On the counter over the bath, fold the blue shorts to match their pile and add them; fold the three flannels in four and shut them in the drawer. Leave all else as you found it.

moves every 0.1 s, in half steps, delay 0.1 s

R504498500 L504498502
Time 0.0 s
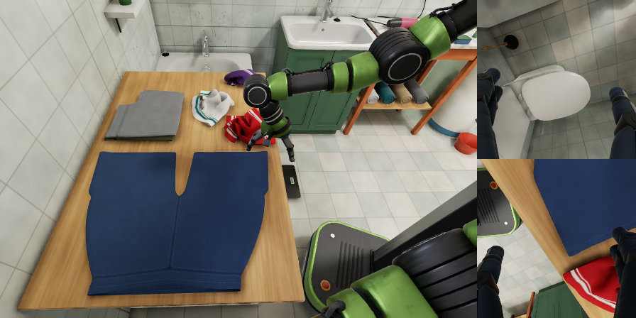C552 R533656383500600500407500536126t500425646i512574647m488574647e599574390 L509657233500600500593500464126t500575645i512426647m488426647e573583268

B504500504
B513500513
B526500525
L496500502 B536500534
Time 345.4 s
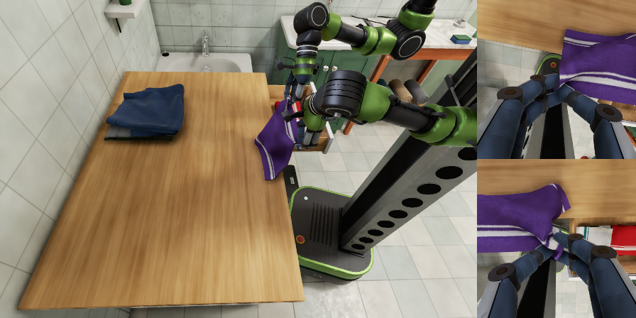C552 R551630418488599499491499600000t500490645i512504646m488504646e637592451 L552630367496600500487500599000t500506644i512497646m488502644e639586342

R555536490501500492500 L555536488501500496500
R547538490500500492500 L549540491499500496500
R536540492500500492500 L538540493499500496500
R525540495500500492500 L527540495
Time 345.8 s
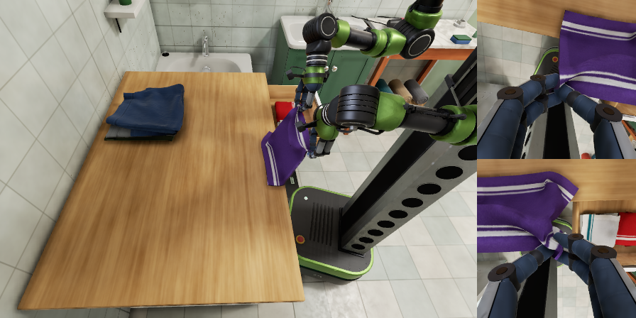C552 R560636416492600500491500600000t500490645i512504646m488504646e645592453 L561636365499600500487500599000t500506644i512497646m488502644e649582343

R515538497501500492500 L513536496
R506534499501500494500 L507534497
R502528500501500494500 L502528498
R500526500499500496500 L502526500
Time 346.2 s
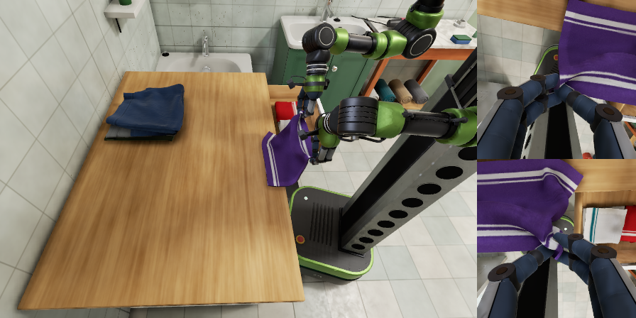C552 R562642415496600500491499600000t500490645i512504646m488504646e646592453 L564642364500600500487500599000t500506644i512497646m488502644e652581343

R500524500499500496500 L500522500
R500522500 L500522500
R500518500501500496500 L502518500
R500514500 L502516500
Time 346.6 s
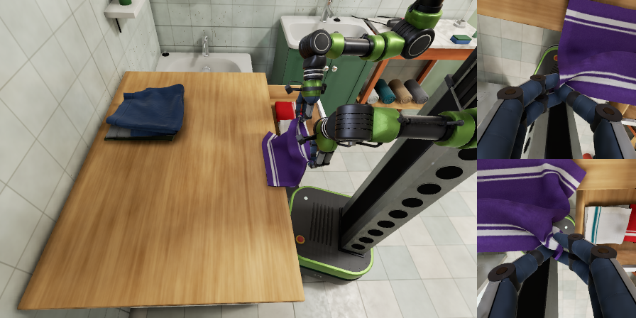C552 R562646415499600500491500600000t500490645i512504646m488504646e645592453 L563647364500600499487500599000t500506644i512497646m488502644e651581343

R502512500 L502512500
R502510500 L500510500
hold
hold
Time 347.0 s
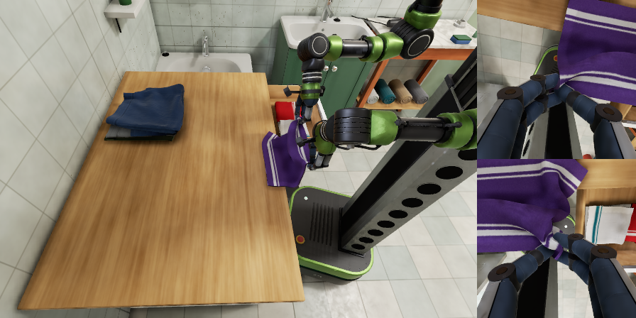C552 R562649415500600500491500600000t500490645i512504646m488504646e644592453 L563649365500600499487500599000t500506644i512497646m488502644e651581343

hold
R506504501 L506504499
R510508500 L513508498
R516514501 L518514499
R520516500 L522518500502500500500
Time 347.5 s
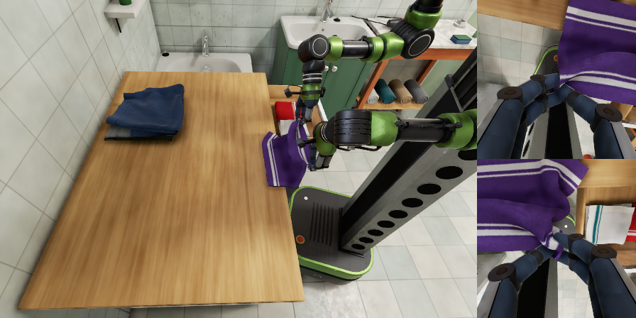C552 R563650415500600500491500600000t500490645i512504646m488504646e645592453 L564650364500600500487500599000t500506644i512497646m488502644e652581343

R524520500 L524522500
R526524501 L527524499
R526528501498500498500 L527526499
R526528501 L524528500
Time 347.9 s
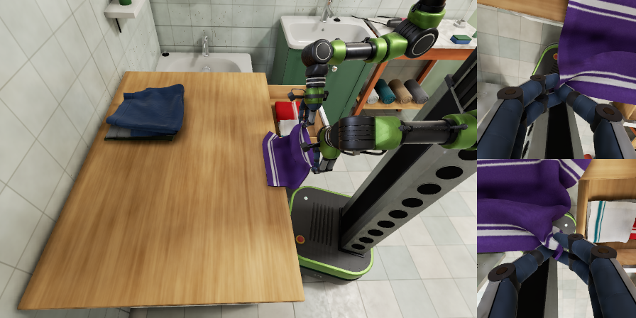C552 R567653415500600500491500600000t500490645i512504646m488504646e648591454 L568654364500600500487500599000t500506644i512497646m488502644e654579343

R524530502 L522530500
R522530502 L520530500
R518528501 L520528500
R516526501 L516526501
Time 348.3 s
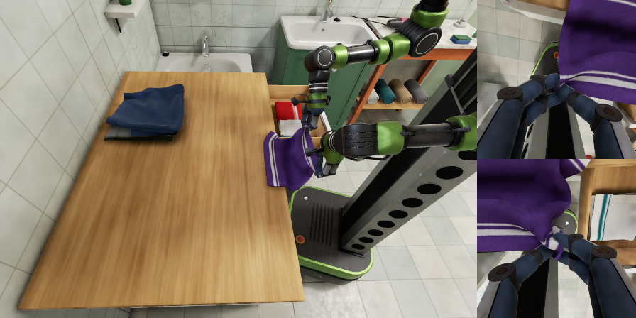C552 R571659416501600499491501600000t500490645i512504646m488504646e651591455 L572659364500600500487500599000t500506644i512497646m488502644e657578343

R512524500 L514524501
R510522500 L510522500
R508516500 L506516501
R506512501 L504512501
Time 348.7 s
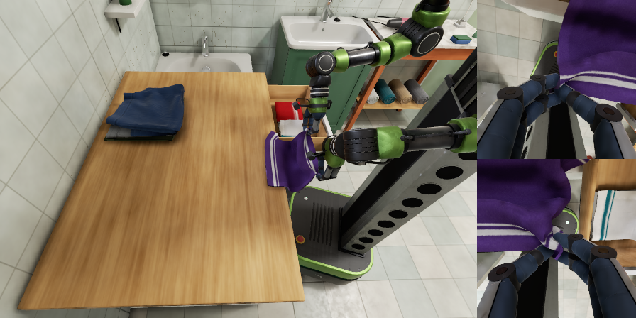C552 R573663415501600499491501600000t500490645i512504646m488504646e652591455 L574663364500600500487500599000t500506644i512497646m488502644e657577343

L502506500
hold
hold
R500500500
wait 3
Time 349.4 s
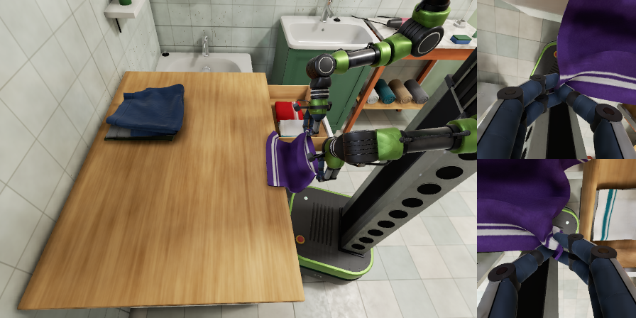C552 R573664416501600499491501600000t500490645i512504646m488504646e653591455 L575664365500600500487500599000t500506644i512497646m488502644e657577343

hold
R498500500 L500500500
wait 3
R502492500 L500494500
R502484500 L500486500
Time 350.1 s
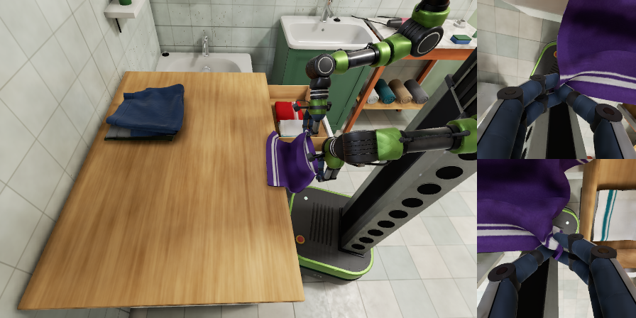C552 R573664415501600499491501600000t500490645i512504646m488504646e652591455 L575664365500600500487500599000t500506644i512497646m488502644e657577343

R504476503 L502478500
R504474503502500502500 L502472500
R504470503 L504470501
R504468501 L504466501
